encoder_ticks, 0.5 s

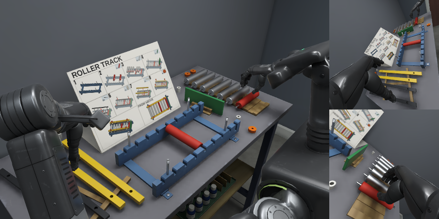R joints 115 99 -87 124 77 -56 26, 464 -415 94, 25 2 -97, 97 6 25, 38, tips 15 21 125, 21 73 125, 4 74 126, -13 73 122, -28 76 109. L joints 124 74 -62 85 119 -97 -24, 447 392 284, 11 -13 -99, -63 76 -17, 96, tips 15 12 123, 21 -106 124, 4 -106 125, -13 -107 122, -28 -104 102. Torso joints 142. Base. Camera 1 607 693, 57 -60 -56, -72 -70 2
3359,3178,1064,3461,2921,1411,2343,38,15,21,125,21,73,125,4,74,126,-13,73,122,-28,76,109,3457,2894,1341,3018,3401,948,1777,96,15,12,123,21,-106,124,4,-106,125,-13,-107,122,-28,-104,102,142,0,0,2048

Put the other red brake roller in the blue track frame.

3358,3204,1013,3461,2858,1446,2377,38,15,20,125,21,73,125,4,74,126,-13,73,122,-28,76,109,3459,2893,1342,3017,3400,946,1778,96,15,12,123,21,-106,124,4,-106,125,-13,-107,122,-28,-104,102,142,0,0,2048
